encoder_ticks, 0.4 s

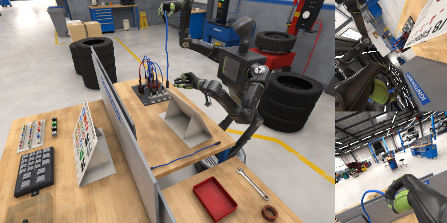R joints 109 13 -30 71 44 -89 83, 577 -68 1541, 48 75 -46, 87 -45 17, 9, tips 15 34 124, 24 57 125, 7 59 125, -10 43 56, -22 42 51. L joints 54 31 -12 90 99 -70 -123, 601 151 1233, 87 -49 -10, 50 87 4, 30, tips 14 -24 124, 24 -69 125, 6 -69 125, -10 -40 66, -21 -39 59. Torso joints 457. Base. Camera 995 977 1708, -31 -75 -59, -92 38 0
3288,2195,1708,2856,2548,1030,2994,9,15,34,124,24,57,125,7,59,125,-10,43,56,-22,42,51,2666,2398,1908,3070,3171,1256,647,30,14,-24,124,24,-69,125,6,-69,125,-10,-40,66,-21,-39,59,457,0,0,2048

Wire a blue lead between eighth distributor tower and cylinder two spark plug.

3288,2196,1709,2858,2548,1029,2996,0,17,54,117,22,49,122,6,49,121,-11,42,56,-21,41,52,2708,2356,1872,2996,3146,1256,602,30,15,-24,124,24,-69,125,6,-69,125,-10,-40,66,-21,-39,59,457,0,0,2048
